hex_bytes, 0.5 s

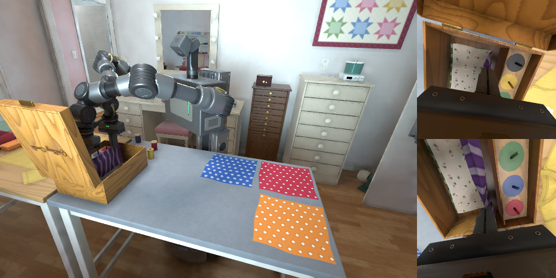R -441 467 893, -1 100 -3, -97 0 25, 2. L -484 467 726, -4 98 -17, -97 0 26, 2. Base. Camera 590, 1 42 91, 100 -3 0

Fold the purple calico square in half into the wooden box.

7F4689916800800800FFF7C669590C800800800FFF800800800
